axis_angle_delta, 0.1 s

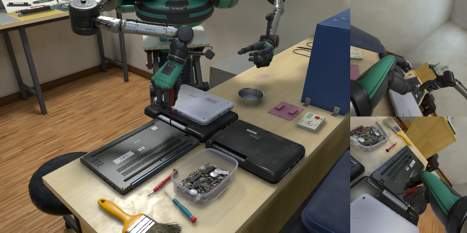R 490 -71 99, -12 0 -99, 71 -70 -9, 9, tips 16 33 124, 24 58 125, 6 56 125, -10 43 56, -22 42 51. L 364 212 207, 37 -93 -2, -93 -36 -3, 42, tips 15 -18 124, 23 -75 126, 6 -75 125, -10 -40 66, -21 -39 60. Base. Camera 1373 -137 584, -85 8 -51, 11 99 -2

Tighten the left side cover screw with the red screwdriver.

right position: 0.0 -0.1 0.1; rotation: 0.00 0.00 1.00 27.9; gripper: 0.1; thumb: 0.2 1.6 -0.5; index: -0.2 -0.9 -0.3; middle: 0.0 -0.3 -0.1; ring: 0.0 0.0 0.0; little: 0.0 0.0 0.0
left position: 0.0 0.0 0.0; gripper: 4.2; thumb: 0.0 0.0 0.0; index: 0.0 0.0 0.0; middle: 0.0 0.0 0.0; ring: 0.0 0.0 0.0; little: 0.0 0.0 0.0
base: 0.0 0.0 0.0
